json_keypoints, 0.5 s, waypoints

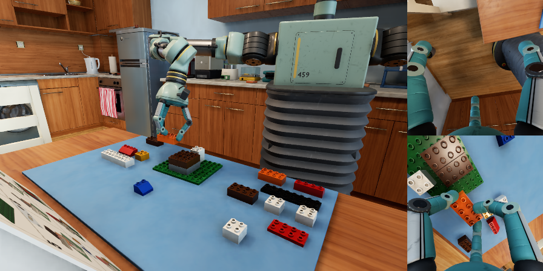R 390 -414 851, 33 -8 -94, 25 -95 17, 42, tips 0 -39 146, 4 2 136, -34 25 147. L 496 300 1010, 0 0 -100, 0 -100 0, 142, tips 0 82 147, 71 -41 147, -71 -41 147. Base. Camera 945 -98 1050, -90 -32 -31, -34 94 0
{"right": {"points": [350.1, -403.8, 964.1, 381.8, -384.5, 845.9, 397.3, -443.1, 856.5], "thumb": [0.0, -38.9, 146.4], "index": [4.4, 1.9, 135.8], "middle": [-34.4, 25.0, 146.6]}, "left": {"points": [496.7, 300.1, 1130.0, 496.5, 219.2, 1009.9, 496.5, 381.3, 1010.1], "thumb": [0.0, 82.0, 146.6], "index": [71.1, -41.1, 146.5], "middle": [-71.1, -41.0, 146.5]}, "base": [0.0, 0.0, 0.000]}

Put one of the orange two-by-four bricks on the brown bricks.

{"right": {"points": [378.3, -330.0, 962.7, 412.5, -317.3, 846.1, 424.0, -361.4, 853.8], "thumb": [1.0, -11.0, 136.5], "index": [4.6, 1.9, 135.7], "middle": [-12.2, -9.5, 132.9]}, "left": {"points": [496.3, 300.7, 1130.0, 496.2, 219.6, 1010.0, 496.2, 381.7, 1010.0]}, "base": [-0.1, 0.0, 0.001]}
